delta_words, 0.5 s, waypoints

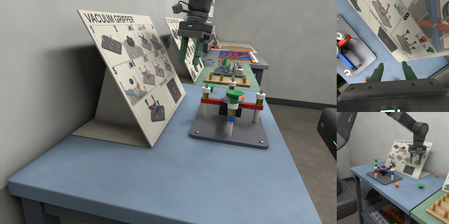R 76 124 812, -13 99 -12, -67 0 74, 52. Camera 257, 2 36 93, 100 -5 0

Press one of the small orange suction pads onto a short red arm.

R left 77 down 41 away 110 tipnear 4 cw 8 tipleft 5
